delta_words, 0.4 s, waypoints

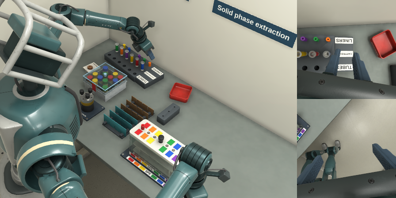R 155 911 553, 0 100 0, 32 0 -95, 110. L 65 1035 1413, 41 88 23, 52 -2 -85, 28. Base. Camera 1188, 4 68 73, 100 -6 0

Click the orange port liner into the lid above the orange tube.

R right 0 L right 3 down 35 away 61 ccw 11 tipleft 1 B500500500
